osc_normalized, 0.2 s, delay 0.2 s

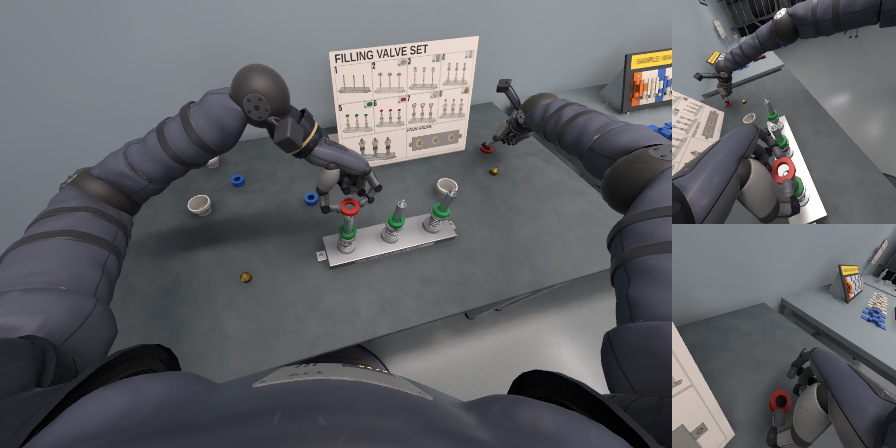R 782 -455 32, 26 22 -94, 64 -77 0, 29, tips 16 16 107, 16 78 108, 6 44 74, -10 40 66, -22 39 60. L 376 -7 167, -32 -12 -94, -34 94 0, 18, tips 17 -23 107, 17 -69 108, 6 -45 63, -10 -43 56, -22 -42 51. Base. Camera 121 4 503, 55 3 -83, 6 -100 0

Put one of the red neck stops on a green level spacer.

[0.000, 0.000, 0.000, 0.000, 0.000, 0.000, 0.39, 0.000, 0.000, 0.000, 0.000, 0.000, 0.000, 0.000, 0.000, 0.000, 0.000, 0.000, 0.000, 0.000, 0.000, 0.000, 0.001, 0.000, -0.114, 0.000, 0.000, 0.000, 0.94, 0.000, 0.000, 0.000, 0.000, 0.000, 0.000, 0.000, 0.000, 0.000, 0.000, 0.000, 0.000, 0.000, 0.000, 0.000, 0.000, 0.000, 0.000]
